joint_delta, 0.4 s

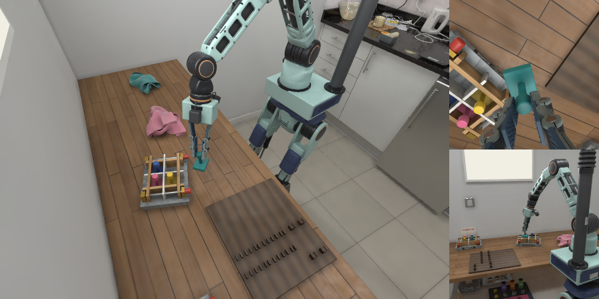R joints -10 31 -7 99 19 40 -45, 590 89 185, 20 17 -97, -59 81 2, 20. Torso joints 403. Camera 855 566 765, -42 -55 -72, -80 60 2

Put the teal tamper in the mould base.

R680599586348514597195480
